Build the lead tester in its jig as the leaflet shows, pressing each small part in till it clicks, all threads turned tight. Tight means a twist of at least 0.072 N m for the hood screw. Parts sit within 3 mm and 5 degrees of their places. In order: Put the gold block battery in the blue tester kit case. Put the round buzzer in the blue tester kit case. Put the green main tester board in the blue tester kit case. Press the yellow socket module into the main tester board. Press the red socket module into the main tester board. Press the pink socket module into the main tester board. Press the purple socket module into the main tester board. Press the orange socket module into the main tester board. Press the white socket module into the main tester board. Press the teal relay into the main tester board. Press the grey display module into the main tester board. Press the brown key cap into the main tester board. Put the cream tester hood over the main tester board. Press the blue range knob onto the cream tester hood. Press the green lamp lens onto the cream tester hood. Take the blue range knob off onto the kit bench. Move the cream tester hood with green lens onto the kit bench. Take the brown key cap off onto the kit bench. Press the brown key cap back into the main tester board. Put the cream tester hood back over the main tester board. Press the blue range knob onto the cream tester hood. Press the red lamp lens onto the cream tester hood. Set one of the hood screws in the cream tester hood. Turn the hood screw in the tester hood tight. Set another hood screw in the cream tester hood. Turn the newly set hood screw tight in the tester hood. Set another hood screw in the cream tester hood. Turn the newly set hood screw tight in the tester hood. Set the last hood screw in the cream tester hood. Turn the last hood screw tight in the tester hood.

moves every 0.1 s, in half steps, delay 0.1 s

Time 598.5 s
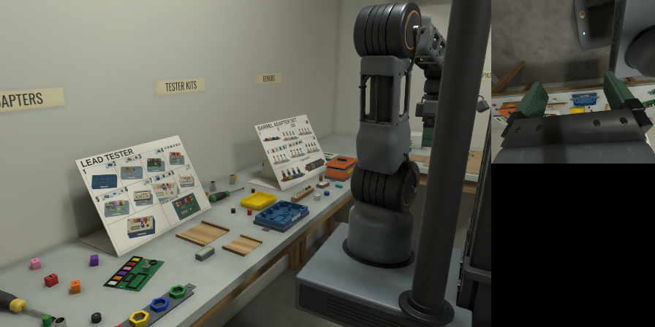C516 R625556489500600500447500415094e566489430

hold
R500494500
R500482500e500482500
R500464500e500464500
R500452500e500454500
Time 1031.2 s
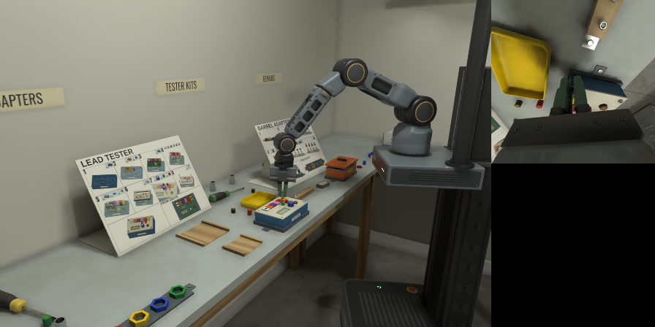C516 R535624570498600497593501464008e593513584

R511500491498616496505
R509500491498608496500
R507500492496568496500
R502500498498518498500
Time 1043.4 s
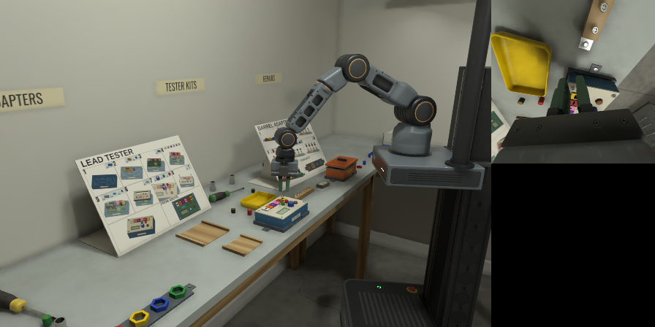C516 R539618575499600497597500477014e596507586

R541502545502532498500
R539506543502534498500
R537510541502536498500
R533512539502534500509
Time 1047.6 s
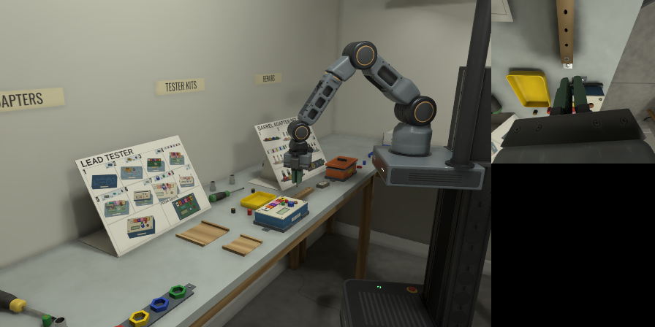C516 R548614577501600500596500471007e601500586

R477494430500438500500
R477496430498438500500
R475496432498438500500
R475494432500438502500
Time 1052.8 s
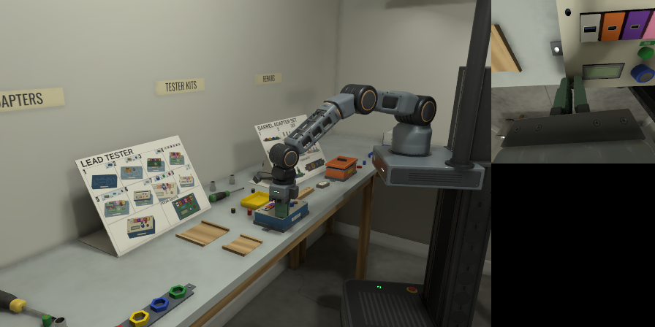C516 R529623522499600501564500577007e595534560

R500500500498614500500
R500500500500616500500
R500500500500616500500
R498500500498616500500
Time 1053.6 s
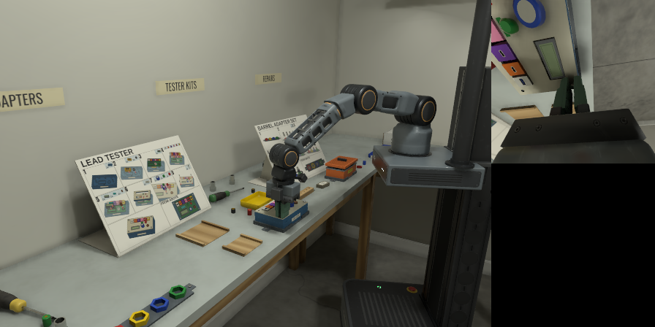C516 R530623523499600501568501427007e595534560

R498500500498616500500
R498500500498616502500
R498500500500616502500
R498500500500616500500
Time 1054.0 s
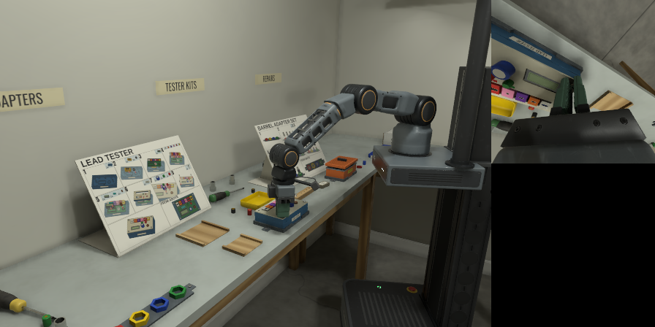C516 R530623522499600501479501402007e595534560

R498500500498614500500
R498500500498614502500
R498500502500616502500
R498500502500616500500
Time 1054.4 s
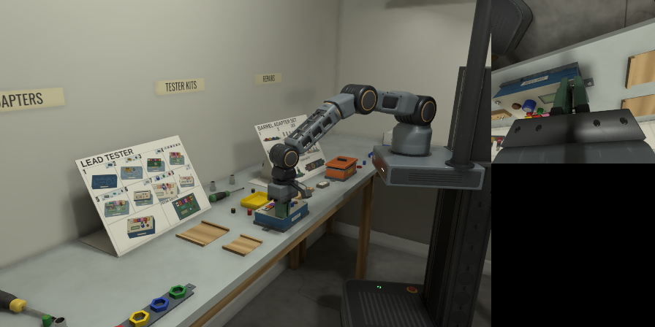C516 R529623522499600500413500451007e595534560

R498500502500616500500
R498500502500616502500
R498500502500616502510
R498500502500616500505
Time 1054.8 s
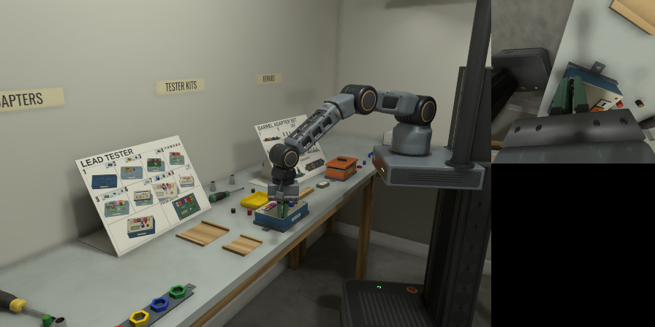C516 R529623522499600500403499523007e595534560

R500500502500600500500
R500500502500520502500
R500500502500432500500
R500500500500390500500
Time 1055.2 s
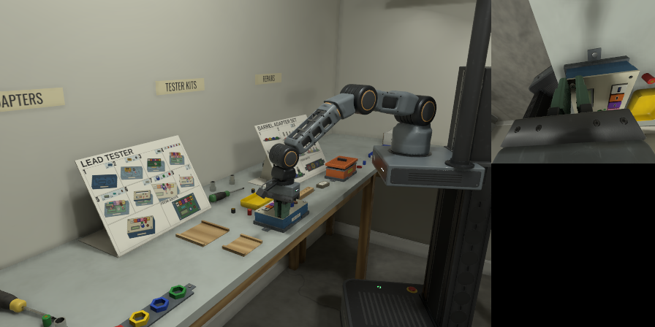C516 R529623523499600500404499529012e594534560

R500500500500380500500
R500500500502380500500
R500500500502380500500
R500502500500380500500
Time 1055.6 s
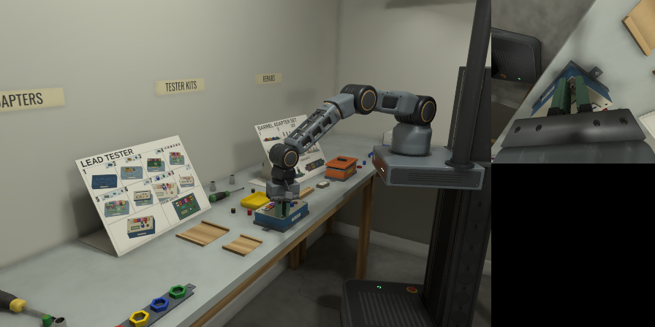C516 R529623523499600501411499455012e595534560

R500502500500382500500
R500500500502382500500
R500500500502380498500
R500500500502380498500
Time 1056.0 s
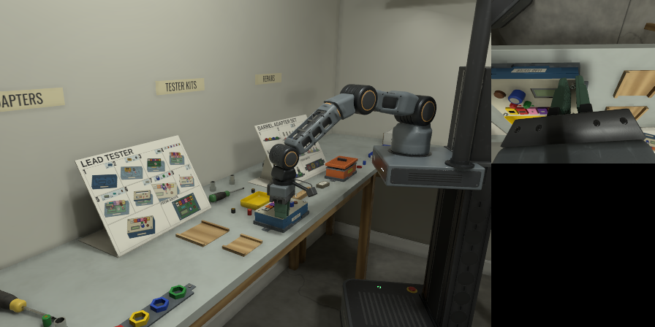C516 R529623522499600501489501401012e594534560

R500502500500382500500
R500500500500382500500
R500500500500380500500
R500500500500380500500
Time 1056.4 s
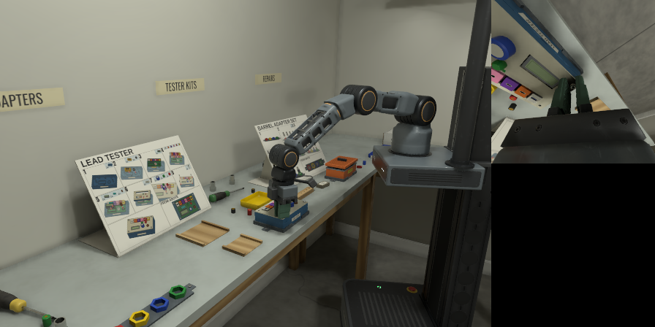C516 R529623522499600500569501428012e594534560

R500500500502382500500
R500500502502382500500
R502502500500380500500
R500500500500380500500
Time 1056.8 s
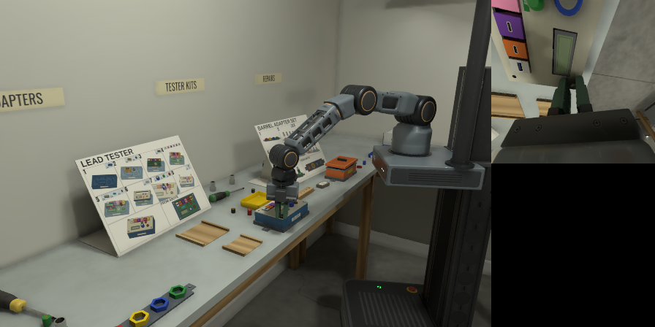C516 R529623522499600500600501496012e594534560

R500500500502382500500
R500500500502382500500
R500502500502380500500
R500500500500380500500
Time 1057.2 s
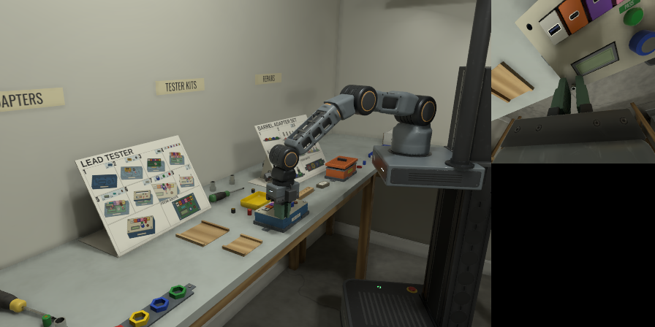C516 R529624522499600500567500574012e594534560

R500500500500380498488
R500500502500382500500
R500502502500390500500
R500500500500430500500
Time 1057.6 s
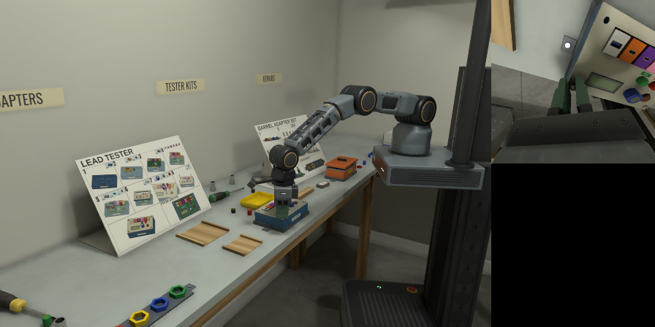C516 R529624522499600500488500599010e594534560

hold
R500500500500496500500
hold
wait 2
R500500500500548500500
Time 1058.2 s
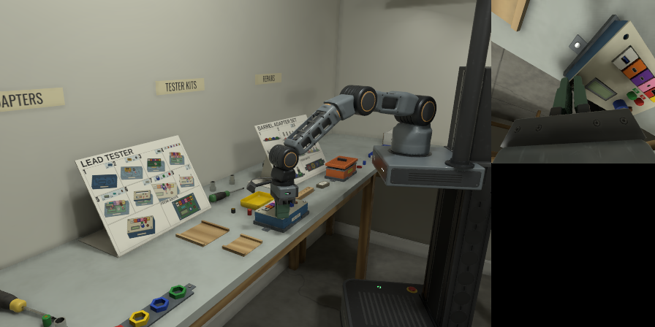C516 R529624522499600500476500597008e594535560

R500500500500598500500
R500500500500618500500
R500500500500618500500
R500500500500618500500
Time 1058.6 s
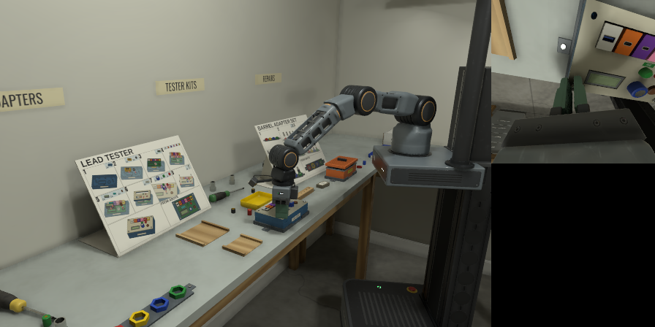C516 R529624523499600500552500586008e594535560

R500500500500618500500
R500500498500620502500
R500500498500620502500
R500500498498618500500
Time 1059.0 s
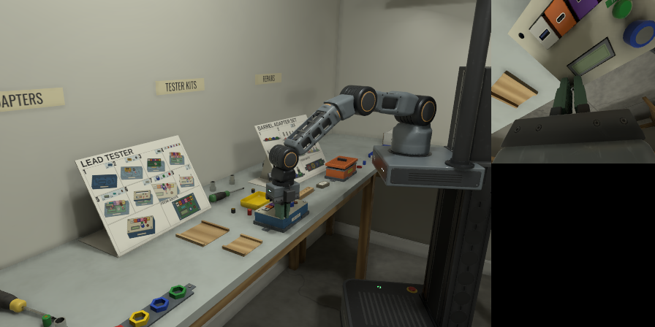C516 R529624523499600501599501515008e594535560

R498500498498618500500
R498500498498620502500
R498500498498620502500
R498500498498620502500
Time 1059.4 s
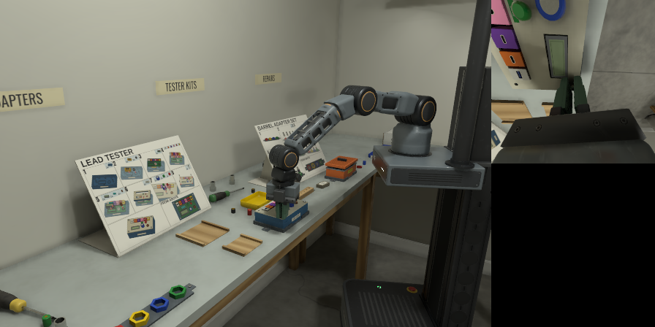C516 R530624523499600500575501433008e594534560

R498500500500618500500
R496500500500618500500
R496500500498620502500
R496500500498620502500
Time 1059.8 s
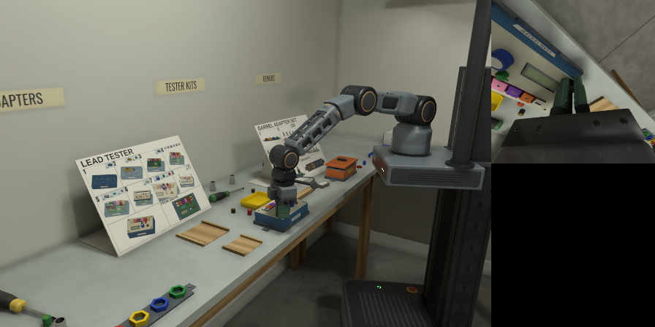C516 R530624522500600501508501400008e594535560

R496500500500620502500
R496500500500620502500
R498500502498618502500
R498500502498618502500
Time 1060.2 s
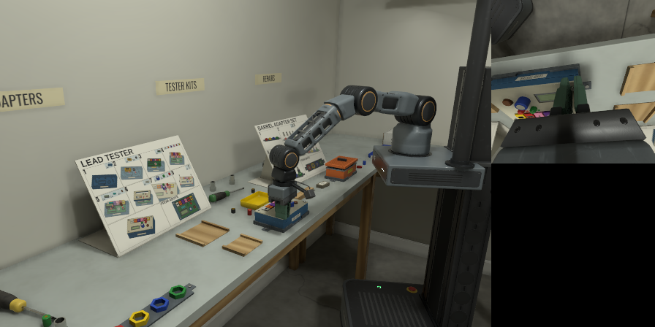C516 R530624522499600501428500431008e594534560

R498500502500620500500
R498500502500620500500
R498498502500620500510
R498498502500620500505
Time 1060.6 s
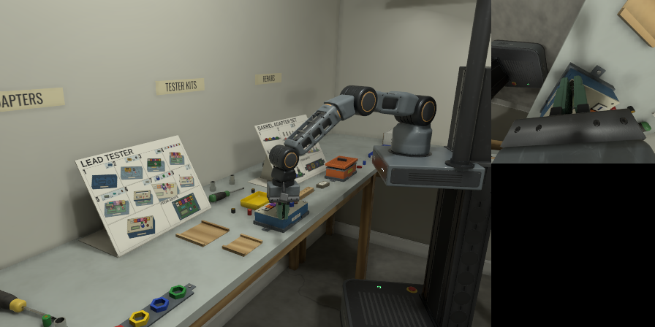C516 R529624522500600500402500522008e594535560

R500498502500602502500
R500500502500522502500
R500498502500434500500
R500500502500390500500
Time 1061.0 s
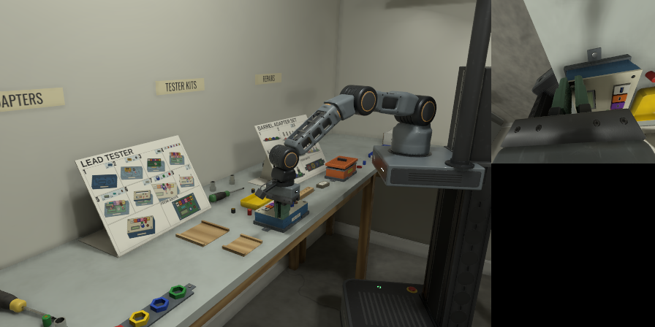C516 R529624523499600500408499540013e594534560

R500500500500380500500
R500500500502380500500
R500500500502382500500
R502500500502382500500
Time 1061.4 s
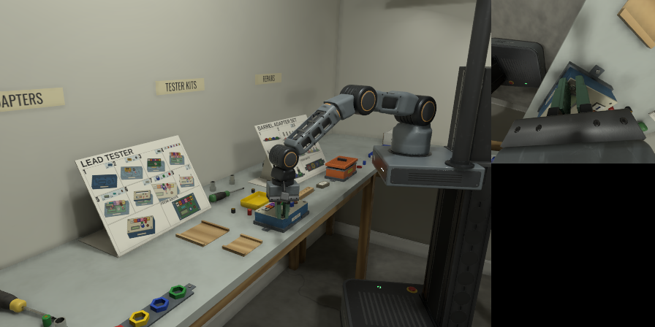C516 R529624523499600500411499455013e594534560

R502500500500380500500
R500500500500380498500
R498500500502382498500
R500500500502382500500
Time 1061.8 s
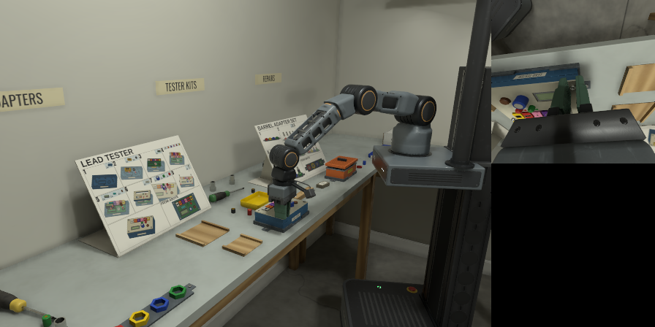C516 R529624522499600500467500406013e594535560

R500500500500380500500
R500500500500380500500
R500500500500382500500
R500498500500380500500
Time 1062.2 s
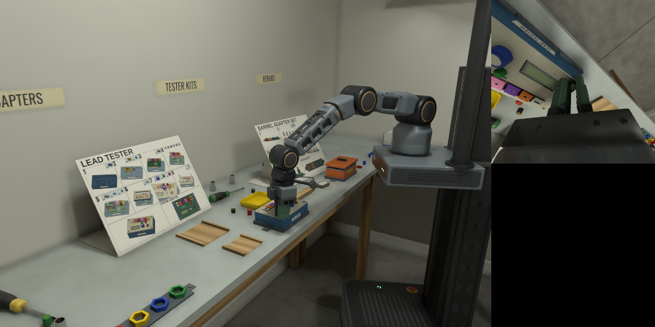C516 R529624522499600500560501420013e594535560

R500500500502380500500
R500500502502382500500
R500500500500382500500
R500500500500380500500
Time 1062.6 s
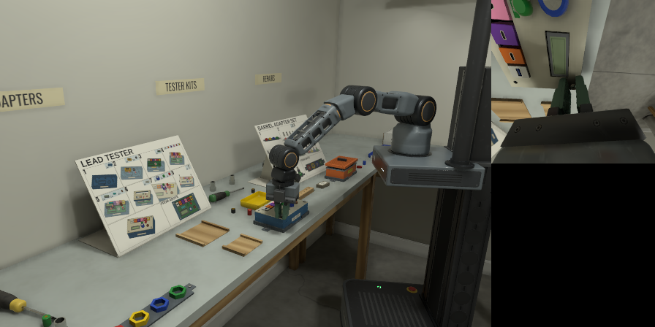C516 R529624522499600500599501484013e594534560

R500500500502380500500
R500500500502380500500
R500500500500382500500
R500500500500382500500
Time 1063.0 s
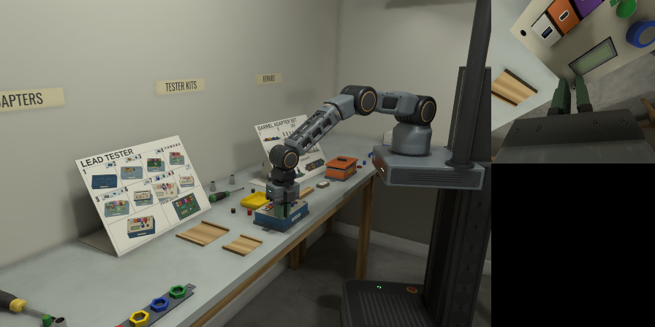C516 R529624522499600500567500574013e594535560

R500500500502380500487
R500500500502380500500
R500500500500390500500
R500498502500430500500
